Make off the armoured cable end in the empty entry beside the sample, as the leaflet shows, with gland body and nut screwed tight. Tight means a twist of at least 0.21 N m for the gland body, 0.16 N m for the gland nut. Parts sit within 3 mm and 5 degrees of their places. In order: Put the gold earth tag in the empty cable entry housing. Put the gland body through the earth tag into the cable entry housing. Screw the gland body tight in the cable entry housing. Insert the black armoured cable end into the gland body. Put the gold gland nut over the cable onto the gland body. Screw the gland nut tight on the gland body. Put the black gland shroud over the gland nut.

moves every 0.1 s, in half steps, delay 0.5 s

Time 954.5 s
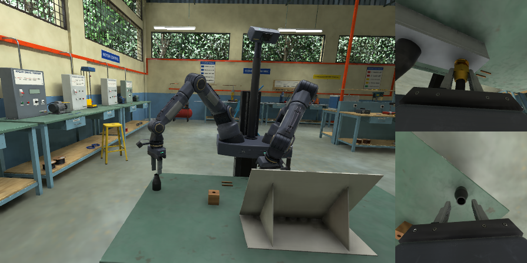C511 R446603506500600500437500578050e493488537 L579602500497587549400500493034e621498511

L503500497500610500500
L503498497500610500500
L503498497500610500500
L500498497500610500500
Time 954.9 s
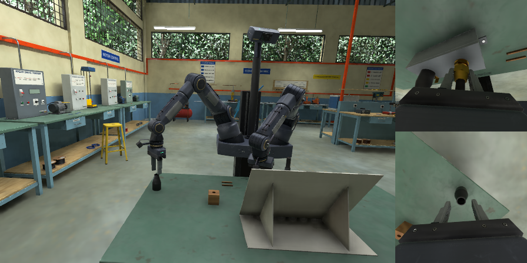C511 R446602506500600500437500578050e493488537 L580602499534587534429500570034e608500515

L500498497500608500500
L499498499500612500500
L499498499500608500500e528464513
L497498500501610499500
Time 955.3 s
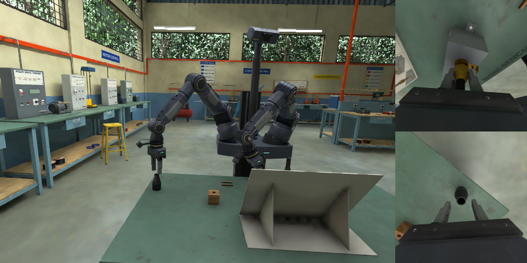C511 R446602506500600500437500578050e493488537 L580602499549587497505500600034e603494521

L497498500501610499500
L497498500501610499500
L496498501501610499500
L497498503501604499500
